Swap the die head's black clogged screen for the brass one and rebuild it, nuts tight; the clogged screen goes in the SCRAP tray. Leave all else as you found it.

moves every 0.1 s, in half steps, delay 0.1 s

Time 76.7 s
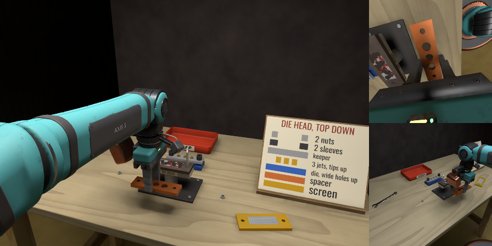C523 R477618400500600500470500405040

R499570492
R501546496
R501524497
hold
hold
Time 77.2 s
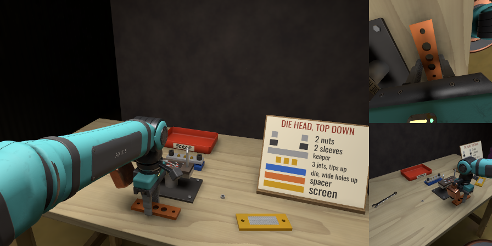C523 R477631398500600500470500405040

hold
R499498498500500500520
hold
hold
hold
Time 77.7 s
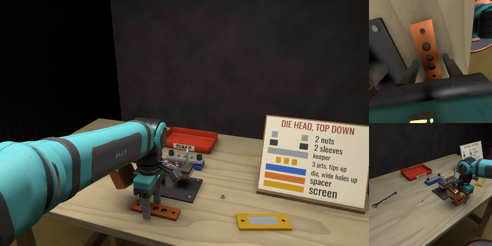C523 R476631398500600500470500405060

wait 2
R500474500502500499514
R501446502
R502410508
R506388519
R513378540
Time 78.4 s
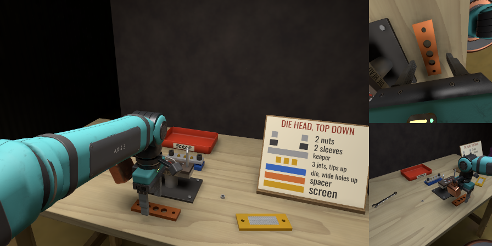C523 R477622399500600500470500405074

R518382563
R527404590
R531432610
R533472616498502501500
R531508610
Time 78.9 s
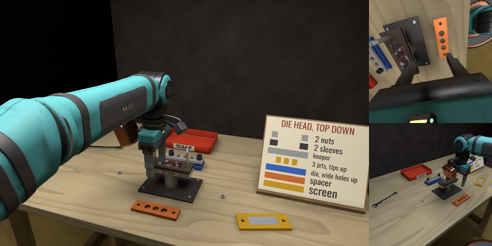C523 R481602415500600500470500405074

R524542581
R514560550
R507558521
R502546506
R500526500
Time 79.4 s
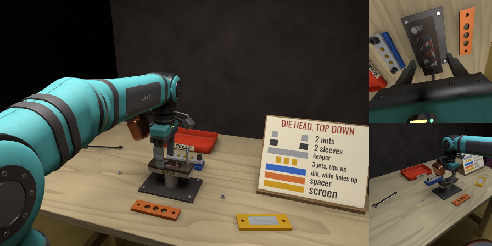C523 R485611428500600499469499405074

hold
R499502498
hold
hold
R499498498500500500460
R499498498500500500460
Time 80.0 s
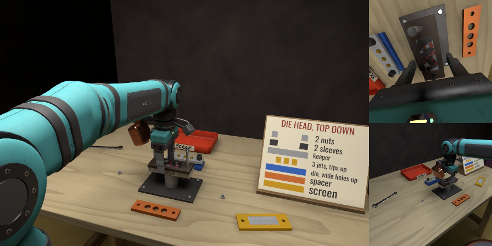C523 R485613428500600500469500405074

R499498498500500500460
R499498498502500499460
R499498498502500499490
R499498498500500500490
R499498498500500500490
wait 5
R499492498
R499488498
R499484498
R499478498
R499474498
R499468498
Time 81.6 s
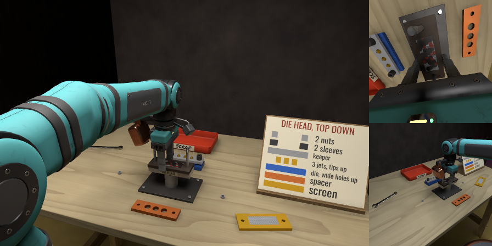C523 R485613428500600499469499405054

hold
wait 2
R499488498
R499496498
R499498498
hold
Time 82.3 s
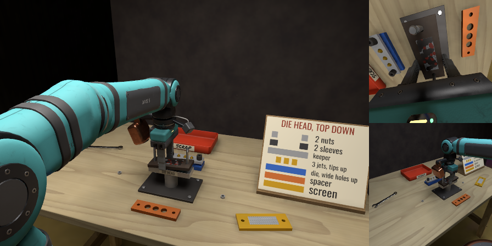C523 R485612428501600499469500405054

hold
R499496498500500500513
hold
R499498498
hold
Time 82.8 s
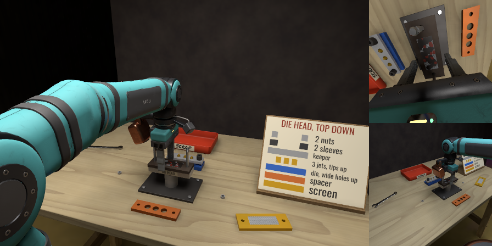C523 R485612428500600500469500405067

R497500499
R492502501
R486506502
R482508504
R480508504
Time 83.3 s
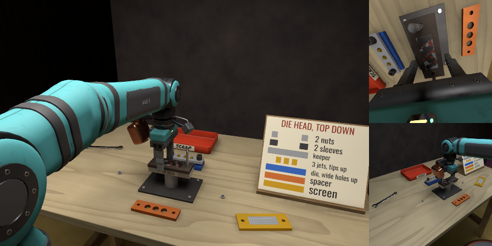C523 R484613429500600500469500405067

hold
R492502501
hold
hold
hold
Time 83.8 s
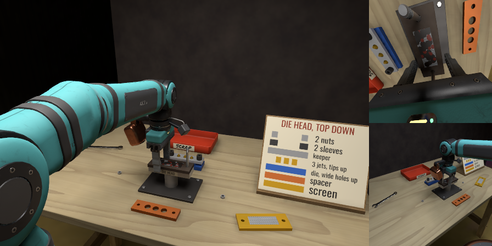C523 R482614430500600500469500405067

R499498498502500499460
R499498498502500499460
R499498498500500500460
R499496498500500500490
R499496498500500500490
